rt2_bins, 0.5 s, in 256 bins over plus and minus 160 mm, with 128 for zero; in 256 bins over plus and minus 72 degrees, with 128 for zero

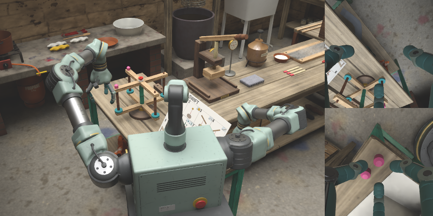R 463 -450 822, 0 0 -100, -47 88 0, 39, tips 0 -28 147, 24 14 146, -24 14 146. L 596 199 1145, 0 1 -100, -24 97 1, 84, tips 0 50 147, 43 -25 147, -43 -25 146. Base. Camera -721 183 1959, 81 -16 -56, -20 -98 -1

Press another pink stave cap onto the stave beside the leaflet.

0 128 128 109 128 128 128 184 128 128 128 128 128 128 128 128 128 128 128 128 128 128 128 104 128 128 128 128 128 128 128 128 128 128 128 128
